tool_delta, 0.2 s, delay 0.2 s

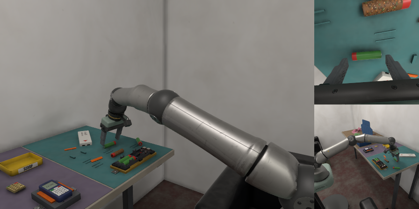R -216 398 993, -27 94 22, -64 -1 -77, 76. Base. Camera 436, 0 23 97, 100 0 0

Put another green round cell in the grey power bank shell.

R504500513501499500500
